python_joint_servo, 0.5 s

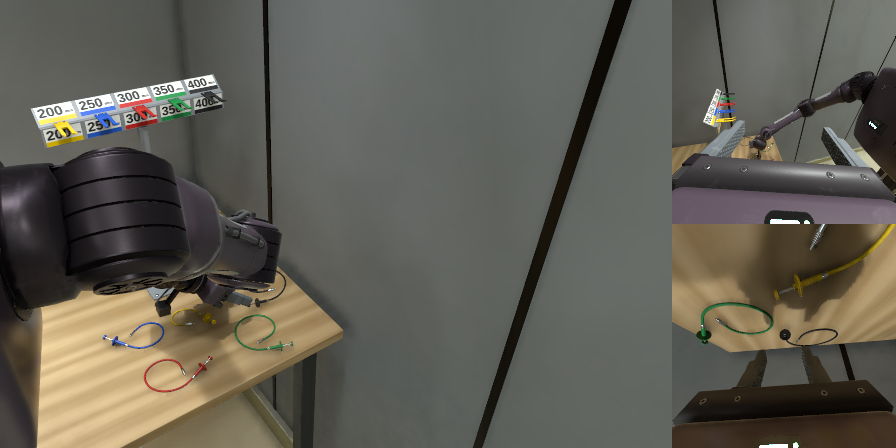R joints 41 31 -66 51 -29 -71 -35, 565 -413 66, 19 -71 -68, 96 27 0, 50. L joints 60 64 -37 106 -54 55 -113, 457 115 613, -10 -98 -17, -99 10 3, 110. Torso joints 872. Base. Camera -333 -239 875, 76 -33 -57, -37 -93 5
right.servo_j([0.712, 0.539, -1.157, 0.895, -0.515, -1.239, -0.609])
right.gripper.move(0.050)
left.servo_j([1.044, 1.120, -0.646, 1.855, -0.938, 0.958, -1.979])
left.gripper.move(0.110)
torso.move(0.872)
base.move(0.000, 0.000, 0.000)

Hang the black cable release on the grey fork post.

right.servo_j([0.752, 0.398, -1.214, 0.561, -0.396, -1.046, -0.693])
right.gripper.move(0.020)
left.servo_j([1.043, 1.121, -0.645, 1.856, -0.937, 0.958, -1.978])
